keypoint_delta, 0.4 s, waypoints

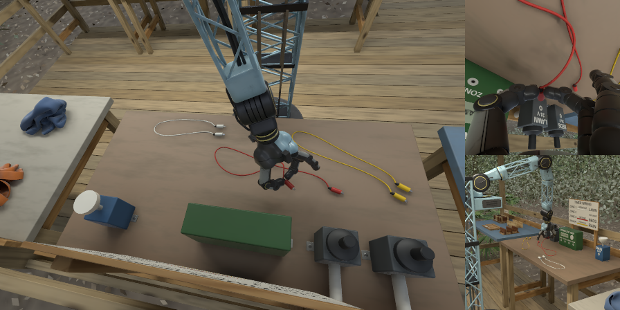R 86 612 253, 29 91 -31, 80 -5 60, 6, tips 0 -18 160, 30 95 176, 0 12 160, -30 95 176. Camera 698, -11 86 50, 99 13 0

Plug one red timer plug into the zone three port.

R422498514465500491462501468t500518488i500500500m500474482r500500500
